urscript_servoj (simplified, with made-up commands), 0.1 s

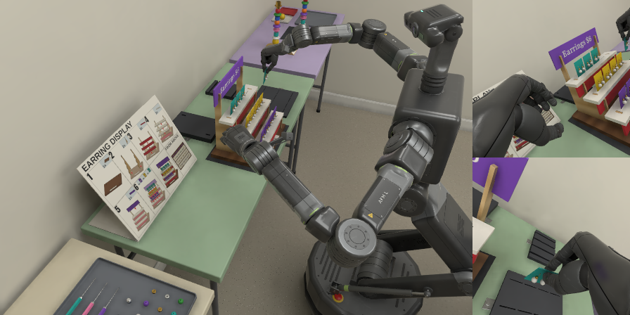R joints 103 46 -93 90 -121 62 -124, 646 -238 201, 18 1 -98, 98 -6 18, 0, tips 14 40 124, 17 51 126, 6 44 66, -10 40 58, -21 41 53. L joints 39 75 -23 109 106 -39 -8, 509 291 225, 30 -48 -82, -78 37 -50, 30, tips 15 -25 125, 21 -70 126, 4 -69 125, -13 -70 121, -28 -72 109. Torso joints 243. Base. Camera 106 1131 977, 34 -68 -66, -89 -45 0
right: servoj([1.8059, 0.8009, -1.6200, 1.5652, -2.1086, 1.0776, -2.1639])
right: rq_move(255)
right: set_thumb([0.014, 0.040, 0.124])
right: set_index([0.017, 0.051, 0.126])
right: set_middle([0.006, 0.044, 0.066])
right: set_ring([-0.010, 0.040, 0.058])
right: set_little([-0.021, 0.041, 0.053])
left: servoj([0.6755, 1.3124, -0.3965, 1.8941, 1.8463, -0.6825, -0.1442])
left: rq_move(175)
left: set_thumb([0.015, -0.025, 0.125])
left: set_index([0.021, -0.070, 0.126])
left: set_middle([0.004, -0.069, 0.125])
left: set_ring([-0.013, -0.070, 0.121])
left: set_little([-0.028, -0.072, 0.109])
set_torso([0.243])
set_base([0.000, 0.000, 0.0000])

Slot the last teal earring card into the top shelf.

right: servoj([1.8636, 0.7264, -1.5949, 1.5941, -2.0828, 1.1871, -2.1055])
right: set_thumb([0.017, 0.051, 0.120])
right: set_index([0.019, 0.039, 0.121])
right: set_middle([0.006, 0.044, 0.063])
right: set_ring([-0.010, 0.041, 0.057])
right: set_little([-0.021, 0.041, 0.052])
left: servoj([0.6753, 1.3105, -0.3978, 1.8921, 1.8451, -0.6826, -0.1458])
left: rq_move(173)
left: set_thumb([0.015, -0.024, 0.125])
left: set_index([0.021, -0.070, 0.125])
left: set_middle([0.004, -0.070, 0.125])
left: set_little([-0.027, -0.072, 0.109])
set_base([0.000, 0.000, 0.0001])
